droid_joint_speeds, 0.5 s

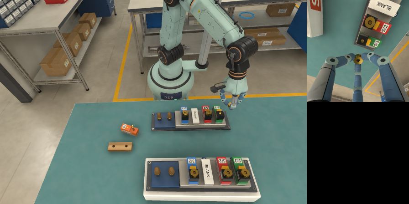R joints -35 2 104 -7 58 -131, 364 244 153, 11 8 -99, -97 21 -9, 19, tips 0 -17 147, 16 9 146, -16 9 147. Torso joints 157. Base. Camera 857 -22 758, -65 -8 -76, -3 100 -8

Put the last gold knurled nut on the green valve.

[0.12, 0.09, -0.02, 0.03, 0.12, -0.32, 0.97, 0.000, 0.000, 0.000, 0.000, 0.000, 0.000, 0.000, 0.000, 0.000, 0.000, 0.000, 0.000, 0.000]
